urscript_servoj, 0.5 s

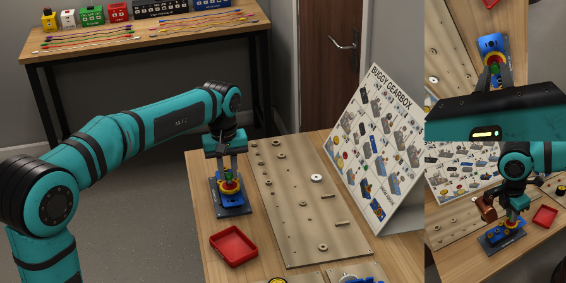R joints 13 -1 104 0 76 -42, 631 -135 106, 0 0 -100, -49 87 0, 21. Camera -428 -597 928, 77 36 -53, 37 -93 -10
servoj([0.2310, -0.0100, 1.8149, -0.0037, 1.3318, -0.7409])
rq_move(206)

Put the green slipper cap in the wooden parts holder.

servoj([0.2333, -0.0124, 1.8026, -0.0036, 1.3461, -0.7431])
rq_move(255)
